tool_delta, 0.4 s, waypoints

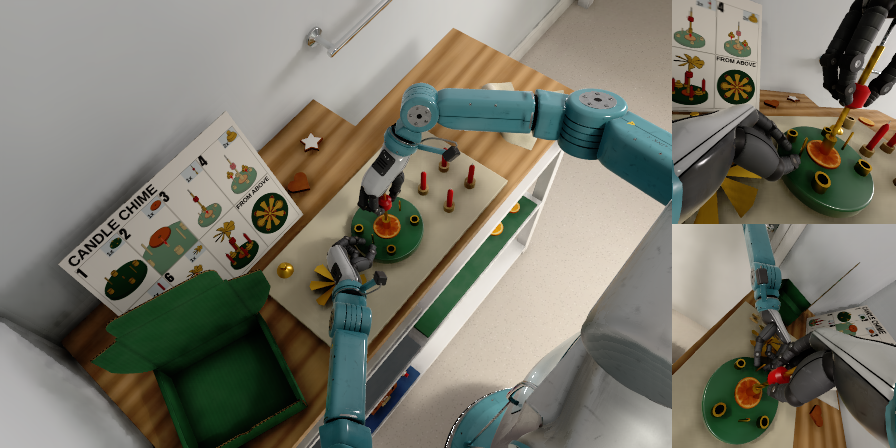R -29 1037 581, 0 100 1, -80 1 -60, 19, tips 15 28 124, 25 63 125, 6 63 125. L -75 1137 533, 51 59 63, 77 3 -64, 2, tips 20 -34 122, 18 -60 123, 6 -44 73. Base. Camera 2027, -11 88 46, 99 12 0

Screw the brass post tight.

R499501501500501584485t502529489i497487495m499488494 L483505510498497498511t495508502i497494502m500500500 B500500500
